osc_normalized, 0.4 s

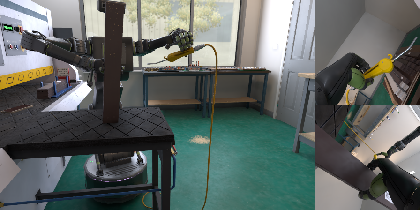R 563 -143 270, 100 -8 4, 8 99 -7, 72, tips 13 2 124, 23 88 125, 5 89 125, -10 43 56, -22 42 51. L 723 148 354, 72 -23 -65, -40 64 -66, 21, tips 15 -26 125, 21 -63 126, 4 -62 124, -12 -62 121, -27 -59 109. Base. Camera 1532 -409 359, -86 45 -26, 46 89 0

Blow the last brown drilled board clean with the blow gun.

[-0.098, 0.052, -0.020, -0.030, 0.001, 0.007, -0.18, 0.000, 0.000, 0.000, 0.000, 0.000, 0.000, 0.000, 0.000, 0.000, 0.000, 0.000, 0.000, 0.000, 0.000, 0.000, 0.000, 0.000, 0.000, 0.000, 0.000, 0.000, 0.87, 0.000, 0.000, 0.000, 0.000, 0.000, 0.000, 0.000, 0.000, 0.000, 0.000, 0.000, 0.000, 0.000, 0.000, 0.000, 0.000, 0.000, 0.000]
